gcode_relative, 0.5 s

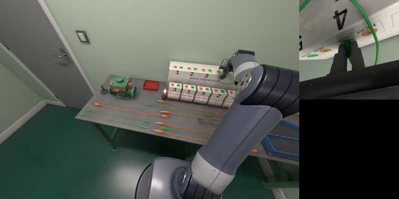R 707 -212 1087, 71 -25 -66, 34 94 0, 11. Base. Head 12 48. Camera 18 169 1453, 65 14 -74, 21 -98 0

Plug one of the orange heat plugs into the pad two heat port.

G91 G1 X-34.1 Y7.0 Z24.1 A0.4 B1.5 C1.8 S23.1
